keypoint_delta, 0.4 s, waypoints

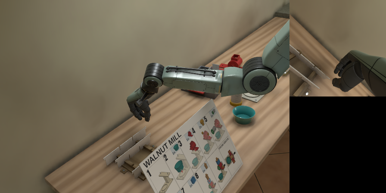R -77 746 991, 17 98 5, -73 9 68, 15, tips 18 37 148, 27 71 150, 6 72 150, -13 49 80. Base. Camera 1692, -5 54 84, 100 9 0

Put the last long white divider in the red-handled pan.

R462523449496501504502500498t500499500i500500500m500500500r500500500 B500500500
